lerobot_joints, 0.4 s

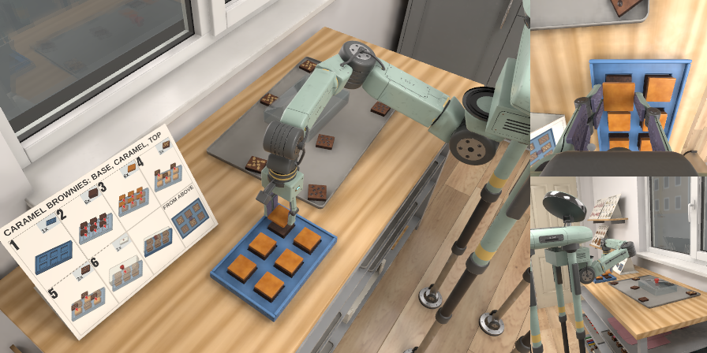R joints 7 107 -86 95 -72 93 12, 607 352 78, 0 0 -100, -98 21 0, 49. Torso joints 609. Base. Camera 340 1008 989, 29 -61 -74, -90 -43 0
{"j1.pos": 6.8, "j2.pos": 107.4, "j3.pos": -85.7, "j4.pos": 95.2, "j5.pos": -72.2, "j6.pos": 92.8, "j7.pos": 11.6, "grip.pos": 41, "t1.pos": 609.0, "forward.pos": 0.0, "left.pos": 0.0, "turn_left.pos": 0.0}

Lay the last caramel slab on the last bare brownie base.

{"j1.pos": 7.1, "j2.pos": 106.9, "j3.pos": -86.1, "j4.pos": 95.8, "j5.pos": -72.8, "j6.pos": 92.1, "j7.pos": 11.8, "grip.pos": 38, "t1.pos": 609.0, "forward.pos": 0.1, "left.pos": 0.0, "turn_left.pos": 0.0}
